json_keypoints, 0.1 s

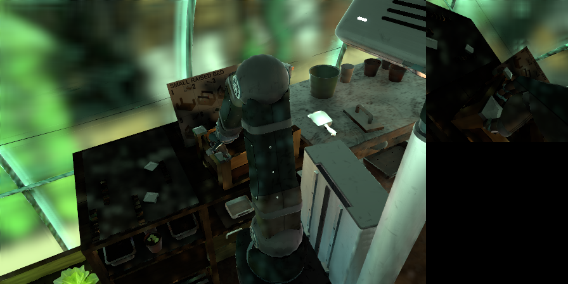R 93 -449 165, -16 -5 -99, 28 -96 0, 40, tips 15 19 124, 23 74 126, 6 74 125. Base. Camera 230 407 908, -10 -78 -62, -98 20 -10
{"arm": {"points": [112.1, -443.5, 283.3, 84.3, -420.4, 165.0, 100.9, -477.7, 165.0], "thumb": [15.2, 19.2, 124.3], "index": [23.1, 74.0, 125.5], "middle": [5.9, 73.8, 125.1]}, "base": [0.0, 0.0, 0.000]}

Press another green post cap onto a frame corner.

{"arm": {"points": [112.6, -443.1, 274.9, 86.8, -426.9, 156.6, 99.3, -470.4, 156.6], "thumb": [19.4, 60.2, 108.8], "index": [21.0, 50.6, 119.3], "middle": [5.4, 52.8, 117.2]}}
